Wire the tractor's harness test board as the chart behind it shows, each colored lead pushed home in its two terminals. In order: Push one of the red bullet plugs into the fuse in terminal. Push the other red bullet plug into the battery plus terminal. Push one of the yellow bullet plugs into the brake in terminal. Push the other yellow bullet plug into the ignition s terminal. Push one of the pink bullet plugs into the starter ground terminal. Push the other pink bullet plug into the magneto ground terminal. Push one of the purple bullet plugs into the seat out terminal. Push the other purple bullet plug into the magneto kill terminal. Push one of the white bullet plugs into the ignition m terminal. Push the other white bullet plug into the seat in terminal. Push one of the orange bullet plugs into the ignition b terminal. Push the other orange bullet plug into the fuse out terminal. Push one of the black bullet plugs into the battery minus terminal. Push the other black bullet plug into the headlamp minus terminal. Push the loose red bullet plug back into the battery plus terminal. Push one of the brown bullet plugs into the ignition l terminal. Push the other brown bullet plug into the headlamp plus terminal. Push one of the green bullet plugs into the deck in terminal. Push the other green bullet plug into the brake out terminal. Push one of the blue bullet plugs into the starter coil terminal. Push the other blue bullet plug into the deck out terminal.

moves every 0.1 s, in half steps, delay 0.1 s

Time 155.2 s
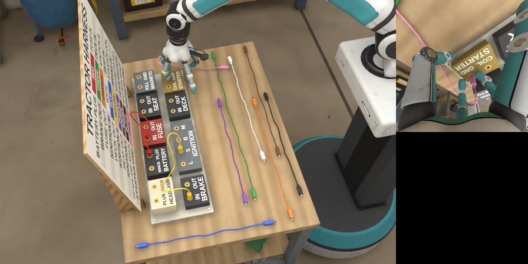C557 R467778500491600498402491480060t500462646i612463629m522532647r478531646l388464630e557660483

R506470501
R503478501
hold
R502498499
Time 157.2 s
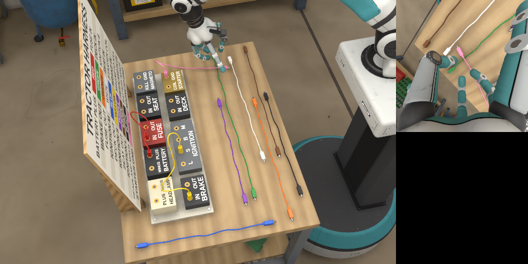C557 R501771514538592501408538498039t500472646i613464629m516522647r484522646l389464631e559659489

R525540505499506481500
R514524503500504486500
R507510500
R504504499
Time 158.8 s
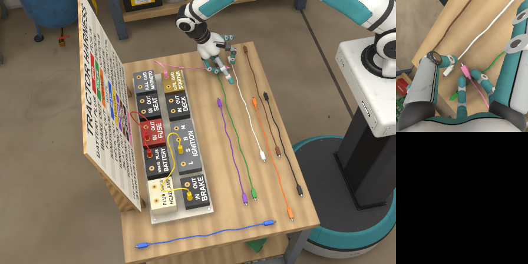C557 R509786514550586498414550504040t500472647i613463629m516522647r484522646l389464631e554668491

hold
Rr500501501
Rm500502501
hold
Rt500502500m499501501r500501501l498499498
R504504499t500505500m497498501r502498501
Rt500505500m497497501r503497501
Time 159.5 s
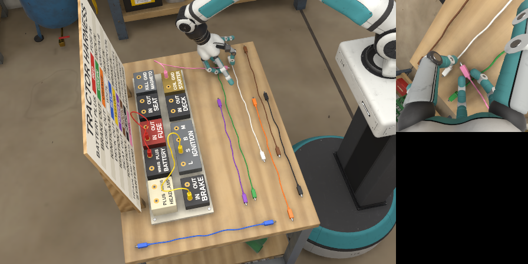C557 R509787514550587498413550504036t500474647i613463629m516520646r484520646l388464630e554669491

R504506499t500505500m497497501
R504506499t500505500m497497500r503497500
Rt500505498i499500501m497498499r502498499
Rt500512493i495501504m493493495r507493495l502501502
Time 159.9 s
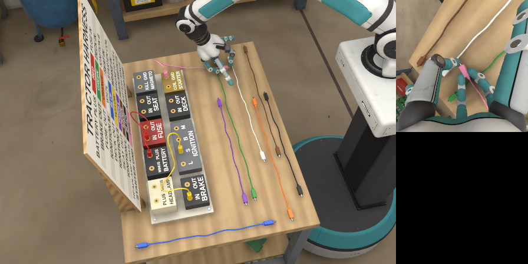C557 R509788514550587498413550504023t500481646i613463629m512515646r487515646l388463630e554669491

Rt500518489i494502505m489488491r510488492l505502505
Rt500514491i494502505m490489492l508503507
R503498501t500508496i494502505r510492494l508502506
Rt500499502i494502505m492497497r508497497l507502505
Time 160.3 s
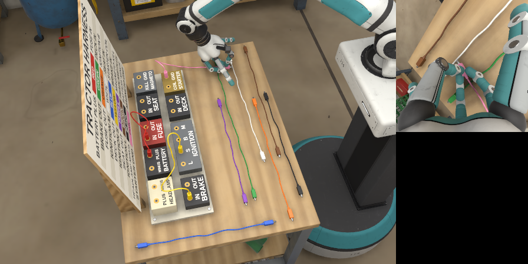C557 R509788514550587498414550504005t500496637i606465634m511507643r488508643l395466636e553669491

Rt500496503i494502505m492498497r508499497l506502505
Rt500495504i494502504m493499498r507500498l506502504
Rt500494504i494502504m494502499r506502499l506502504
Rt500495503i494502504m496503500r504504500
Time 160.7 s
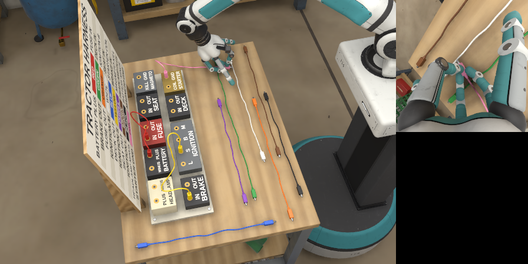C557 R509788514550586498414550504010t500490641i598468640m512509644r488509644l403468641e553669491

Rt500495503i494502504m497504501r503505501l504501502
Rt500495503i496501502
Rt500492504i512496492m500505502r501504502l488496491
Rm499505502r502504502l487496491
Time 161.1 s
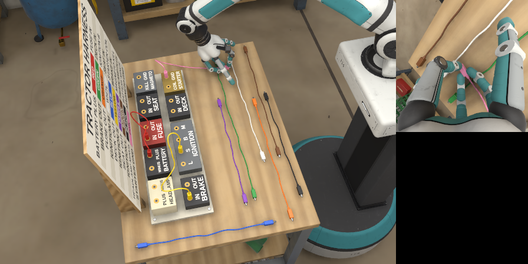C557 R509788514550586498414550504018t500485645i596469642m512512645r487513645l404468642e553669491

Rt500496502m499505502r502504502l487496491
Ri505499496m498505502r502504502l490497492
Ri504499497m498505502r502504502
Ri504499497m498506501
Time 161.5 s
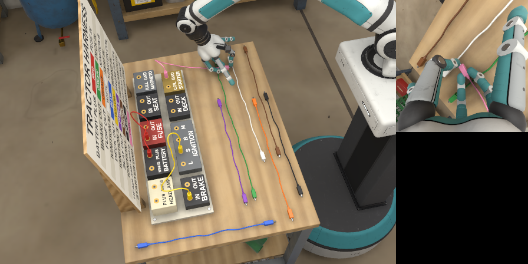C557 R509787514550587498414550504022t500481646i607465634m513514647r488514646l389464631e554669491

Ri504499496m497506501r503505501
Ri504498496m497506501r503505501
Rm497506501r503506501
Rt500502500m498504501r502503501
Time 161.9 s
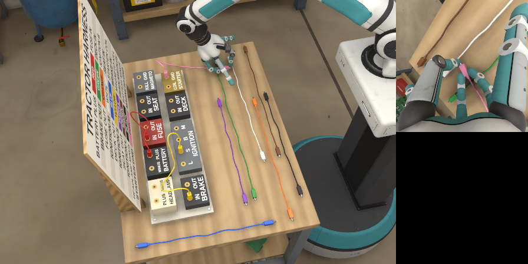C557 R509787514550586498414550504022t500481647i610464632m512515646r488514647l387463629e554669491

R502500499t500503499i503499497m497500499r503500499
R502496499t500507496i500501500m495496497r505496497l502501502
R502488499t500511494i497501503m492492495r508492495l505502505
R503480501i494502505r508492494l507502506
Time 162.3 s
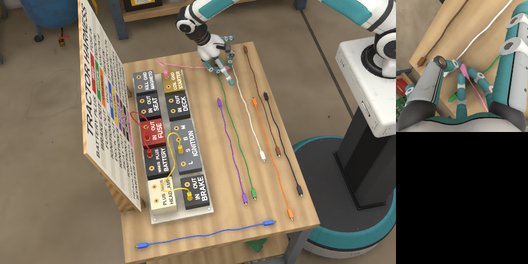C557 R509787514550586498414550504015t500488643i608465633m512512645r488512646l389464631e554669491

R503472501t500507496i494502505m492493494r509492494l507502506
R503468501t500491505i505498496m499504502r501505502l496499496
R502468499t500488507m499506503
R502470499t500487507i508498493m499507503r501507503
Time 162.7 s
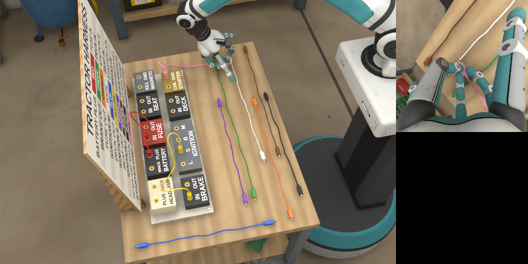C557 R509780514550587498413550504020t500483646i609464633m513513647r487513647l389464631e556665491

R502474499t500496502i504499496m497505501r503505501l497499497
R503482501i503499497r503504501
R503490501t500502499i502499498m496502500r504502500
Ri504499496
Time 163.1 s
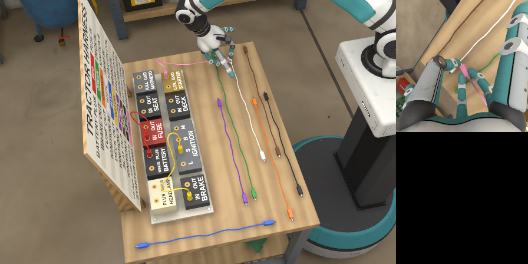C557 R509777514550587498414550504025t500481647i610464632m513517648r488517648l388464629e557663490

Ri503499497m495499499r504499499
R500498500m495498498r504498498
Rm494497498r505498498
Rr505497497
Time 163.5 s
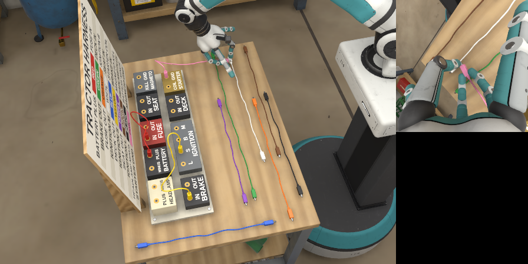C557 R509777514550586498414550504024t500482647i611464630m512517648r488517648l387464629e557663490

R502496499m494497497r506497497
R495484496501498509500m494497497r506497497
R483466492502496521500m494497497
R463454489501494526500m494497497r507497497
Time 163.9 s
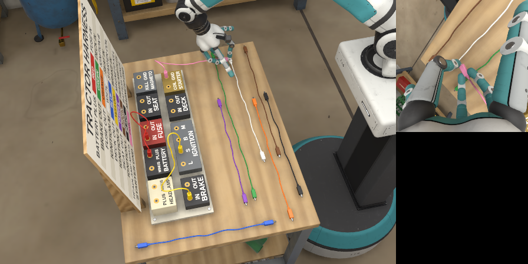C557 R507773513544590499410544503022t500482647i611464630m512515647r488515647l387464629e560658489

R443450483499494527500
R428450479499494527500m493497497
R421450476500494529500r507498497
R416452475500494529500r508498497
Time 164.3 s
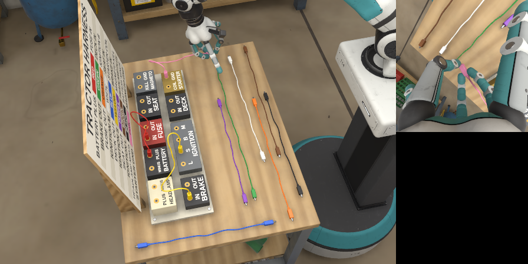C557 R488762508521598501402521498020t500482647i611464631m512514647r488514646l387464629e563653485

R416454475499494527500m492498497
R416458475497494528500
R414460476499494530500r508499498
R414460476499496530500m491499497r509499498
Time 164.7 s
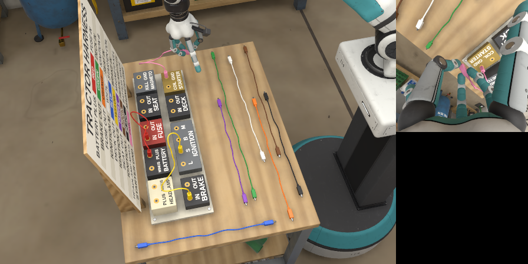C557 R471754503503600500400503494020t500482646i611464631m512514647r488514646l387464629e562654482

R414462476497494528500
R413464474497494528500
R413470474497494528500
R411484476496494529500m490499497r510499497
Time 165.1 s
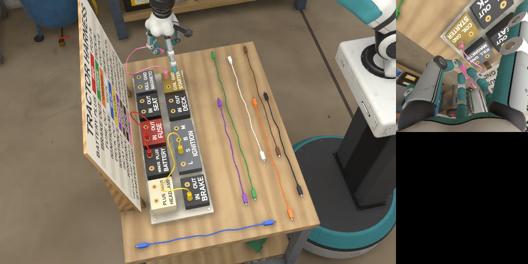C557 R450746498483598498402483489020t500482646i611464631m512514647r488514647l387464629e558658481

R415504478496494529500
R437542485496494529500
R466576492496494529500
R486584497496494529500
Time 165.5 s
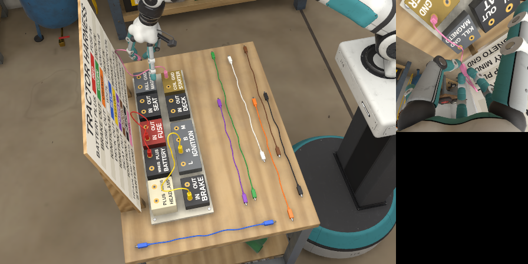C557 R435755494463593494409462486020t500482646i611464631m512514647r489514647l387464629e554664481

R496570501496494529500m489499496r511499496
R504548502495496525500
R507528503496498519500
R505512504498498511500m488499496
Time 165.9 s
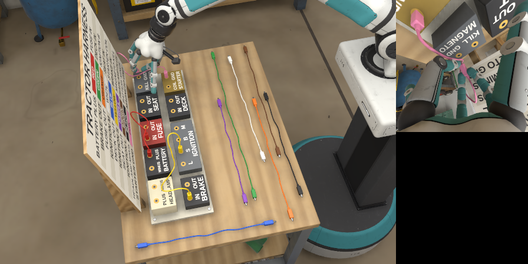C557 R434766493447584490418446484020t500482646i611464631m512514647r489514647l387464629e555663482

R504504502
hold
hold
Rm487498496r512500496
hold
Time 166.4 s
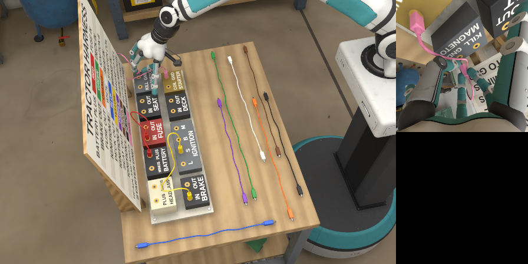C557 R434767494445583489418444484020t500482646i611464631m511514647r489514647l387464629e555663483

hold
R495504496
R487514492m487498495r513499495
R488516493
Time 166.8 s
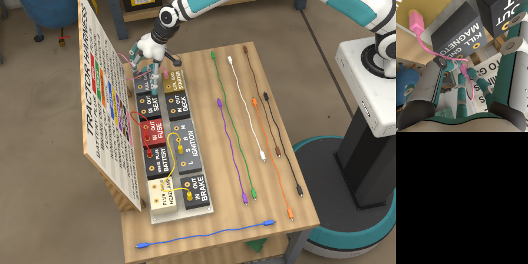C557 R433767493445583489418444484021t500482646i611464631m511515647r488515647l387464629e553665482

R496512498
R503506501501500502500
R504506499r514499495
R507506500m487497494
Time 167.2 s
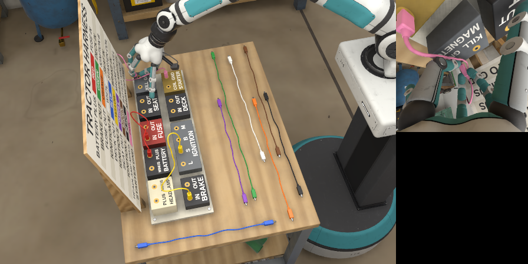C557 R431770493445583489419444484021t500482646i611464631m511515647r488515647l387464629e553666482

R510504500r514498495
R510502500502500489500m486496494
R509500499503500476500r514496494
R509500499504500471500
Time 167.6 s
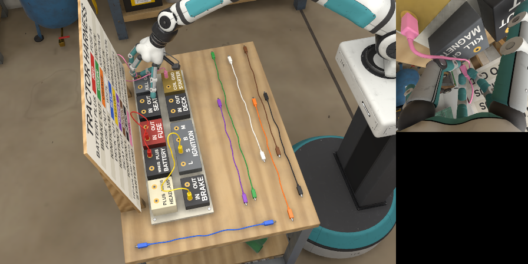C557 R432770493449585490416448483022t500482646i611464631m511516647r489516647l387464629e552668482

R510498500506500469500m486495493
R511496502506500469500r515495494
R511496502506500469500m485494493
R508496502506500469500
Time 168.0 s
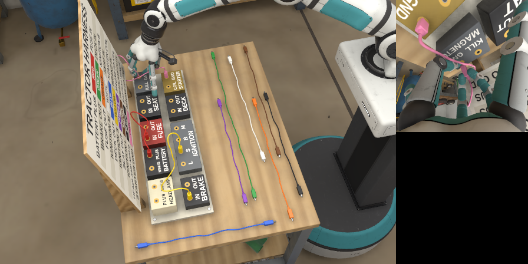C557 R434769493469595494407468482022t500482646i611464631m511516647r489516647l387464629e548676481

R508496502506500469500m485494493r515494493
R507498500504500478500
R507500500m485494493r516494493
hold
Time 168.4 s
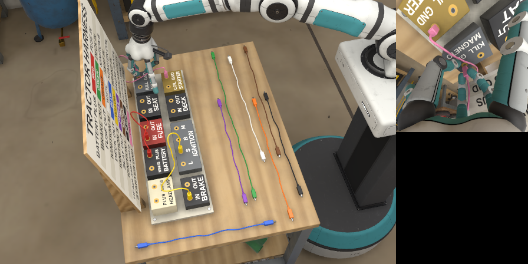C557 R435768493486599497403485481021t500482646i611464630m511515647r489515647l387464629e544688480

hold
Rr516494492
R504502499
Rm484494493r516494492
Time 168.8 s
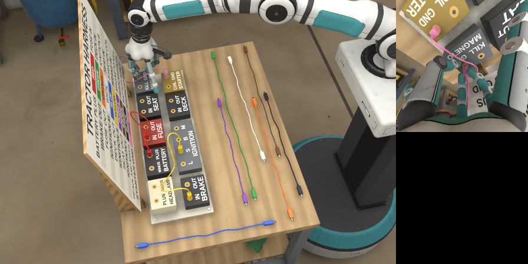C557 R436768494486599497403486481020t500482646i611464630m511514647r489515647l387464629e544688480

R504504499
Rm484495493
R504504499
Rm484496493r517495492
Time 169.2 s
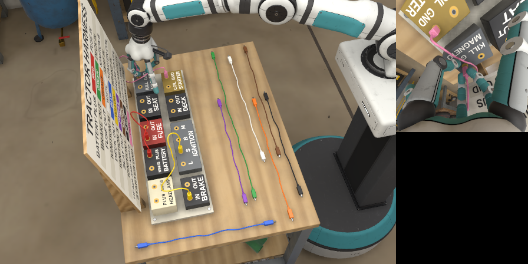C557 R435769493486599497403486481019t500482646i611464630m511513646r489514647l387464629e544688480

R504504499
hold
R504506499m483496493
hold
Rm483497493
hold
R507506500r518495492
hold
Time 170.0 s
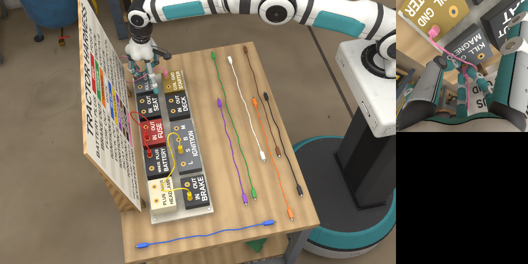C557 R435769493486599497403485481019t500482646i612464630m511513646r489514646l387464629e544688480

R504508499m483498494
Rr518496493
hold
Rm482498494
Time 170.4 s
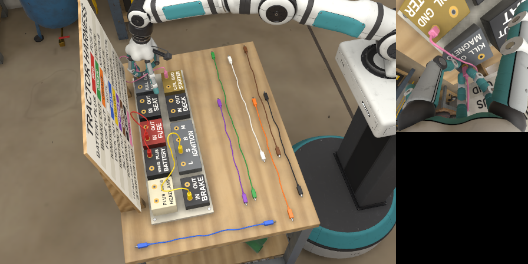C557 R435769493486599497403485481019t500482646i612464630m511513646r489514647l387464629e544688480

hold
hold
R504510499m482498493r519496492
R504512499
R504512499m482499493
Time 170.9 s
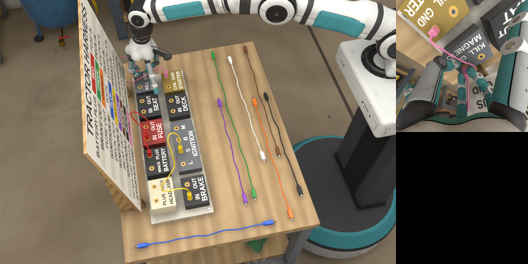C557 R435769493485599497403485481019t500482646i612464630m511513647r489514647l387464629e544688480

R504514499
R504514499
R504514499
R506516498r519497492
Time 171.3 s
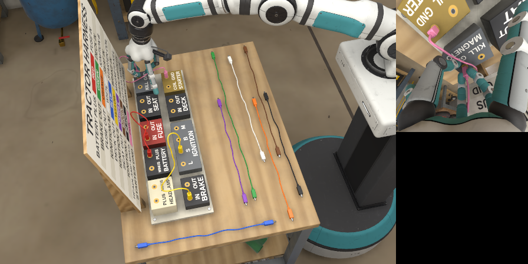C557 R435770493485599497403485481019t500482646i612464630m511513646r489514646l387464629e543689480

R507516500501500497500m481500494
hold
R507516500
Rr520498492
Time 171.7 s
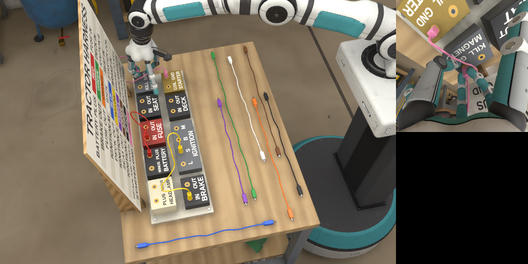C557 R435770493485599497403485481019t500482646i612464630m511514646r489514646l387464629e544688480

Rm481500494
hold
Rr520498493
Rm480500494
hold
R506508501
R504502499r520497492
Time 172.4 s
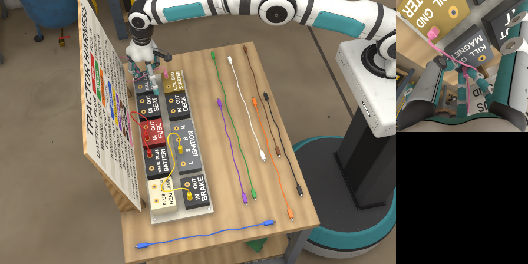C557 R436770493486599497403485481020t500482646i612464630m511515647r489515647l387464629e544688480

R504496499m480499493
R504492499
R504492499
R503492501m480498492r521496491
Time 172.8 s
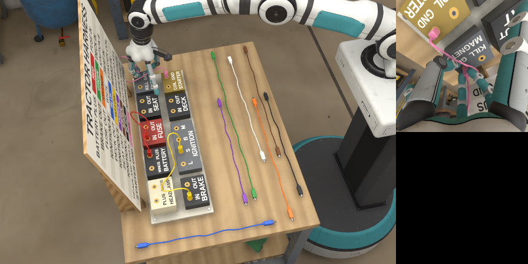C557 R436770493486599497403486481021t500482646i612464630m511516648r489515648l387464629e544688480

hold
Rm480497491r521495490
hold
R504494499t500499500m480498491r520496490
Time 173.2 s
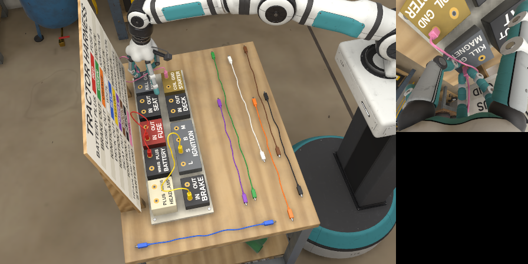C557 R436770493487599497403486481022t500482646i612464630m511516648r489516648l387464629e544688480

R510502500t500495500m483501491r518499490
R517508503t500492500m485504491r515502490
R517508503t500489500m489508491r512506491
R514504503t500489500m492509492r509507492
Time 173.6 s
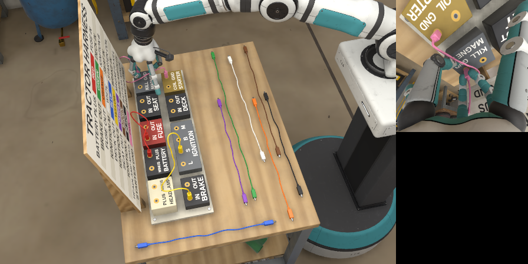C557 R438771494486599497403486481034t500475646i612464630m511522645r489522645l387464629e545684480

R511502502t500489500m495511494r506509494
R511500502t500491500m496511496r505510495
R511498502t500494500m498508498r504508497
R508496502t500496500m499505500r502506499
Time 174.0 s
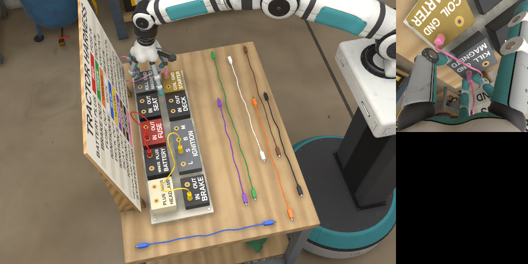C557 R440772494487599497403487481057t500463646i612464630m513534642r489534641l387464629e545682481

R508498502t500497500m500503501r500503500
R510500500m501501502r499502502
R511500502m502500502r498500502
R511500502m503498502r497499503
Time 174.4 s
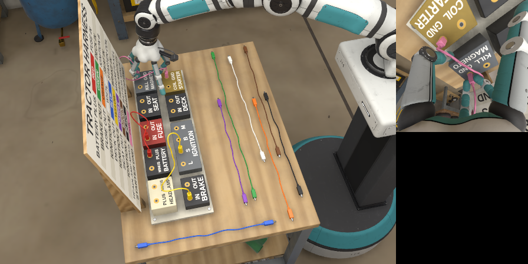C557 R441772495487599497403486481063t500461646i612464630m515537644r487537643l387464629e546680481

R508500502t500502500i501500499m507497502r492497503
Rt500515495i499500501m501487499r497487499l504501503
R504500499t500526489i496501503m493480494r505479494l506502505
Rt500524489i493502505m490480493r509480493l506502505
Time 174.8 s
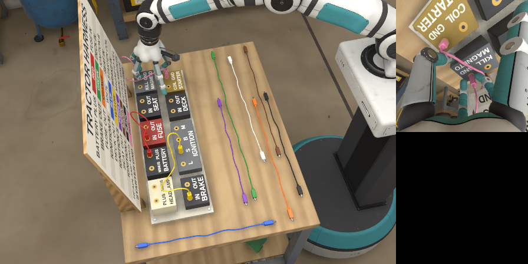C557 R442773495487599497403486481033t500480640i609465633m515523642r485522642l391465632e547679481

R504494499t500511496i493502505m494489496r506490496l506502505
R506488501t500498504i494502505m500499502r500499502l506502505
R506476501t500477511i508498494m510513507r490514507l494498495
R506470501t500477509m511515507r489515507
